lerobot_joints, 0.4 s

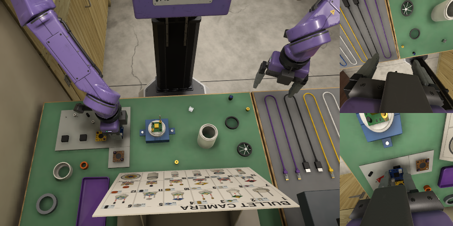R joints 127 31 25 103 -45 -54 -33, 497 -241 45, 0 0 -100, 100 -3 0, 36. L joints 145 52 35 119 -42 -84 48, 441 252 174, 0 0 -100, -39 -92 0, 94. Torso joints 765. Base. Camera 833 -86 796, -46 3 -89, 6 100 0
{"right_j1.pos": 127.2, "right_j2.pos": 31.5, "right_j3.pos": 25.3, "right_j4.pos": 103.3, "right_j5.pos": -45.3, "right_j6.pos": -54.3, "right_j7.pos": -32.8, "right_grip.pos": 38, "left_j1.pos": 144.7, "left_j2.pos": 52.3, "left_j3.pos": 34.8, "left_j4.pos": 118.5, "left_j5.pos": -41.8, "left_j6.pos": -83.8, "left_j7.pos": 48.1, "left_grip.pos": 100, "t1.pos": 765.5, "forward.pos": 0.0, "left.pos": 0.0, "turn_left.pos": 0.0}

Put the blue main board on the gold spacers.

{"right_j1.pos": 132.8, "right_j2.pos": 23.6, "right_j3.pos": 33.7, "right_j4.pos": 104.1, "right_j5.pos": -35.6, "right_j6.pos": -62.3, "right_j7.pos": -25.2, "right_grip.pos": 35, "left_j1.pos": 144.5, "left_j2.pos": 52.3, "left_j3.pos": 34.7, "left_j4.pos": 118.6, "left_j5.pos": -42.1, "left_j6.pos": -83.5, "left_j7.pos": 48.0, "left_grip.pos": 100, "t1.pos": 767.2, "forward.pos": -0.1, "left.pos": 0.0, "turn_left.pos": 0.0}
